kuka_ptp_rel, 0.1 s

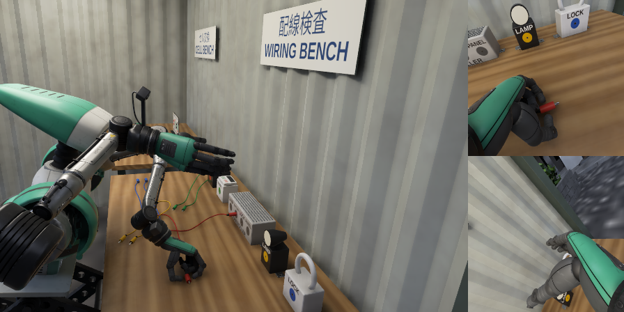R joints 14 110 51 141 68 -87 164, 444 -236 406, 92 34 -21, 33 -94 -8, 96, tips 15 -12 123, 21 106 124, 4 106 125, -13 107 122, -28 104 102. L joints 120 -1 -112 115 -130 66 -38, 388 -188 -4, 2 -42 -91, -100 -5 0, 14, tips 18 -26 106, 18 -67 108, 6 -44 74, -10 -40 66, -22 -39 59. Torso joints 178. Base. Camera 240 -956 625, 32 90 -30, 95 -32 5

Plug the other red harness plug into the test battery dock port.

L: GRIP(14.3)
